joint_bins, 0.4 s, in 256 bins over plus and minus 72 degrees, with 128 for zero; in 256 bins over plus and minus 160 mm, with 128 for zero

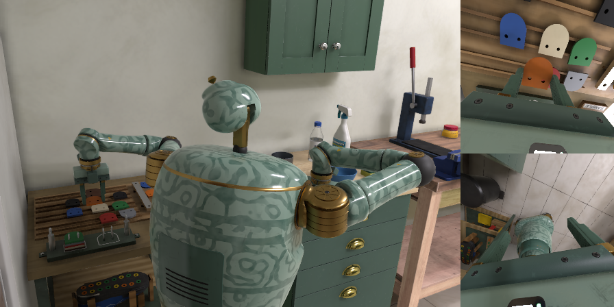R joints 114 37 -102 118 -113 98 -130, 432 -129 936, 0 0 -100, 0 -100 0, 110. L joints 92 29 84 126 -43 -129 -54, 107 566 945, 0 1 -100, 81 -58 0, 51. Torso joints 250. Base. Camera -772 -454 1564, 83 46 -33, 49 -87 2

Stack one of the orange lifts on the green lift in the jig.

128 128 128 128 128 128 128 255 120 152 133 141 131 119 97 108 128 128 128 128
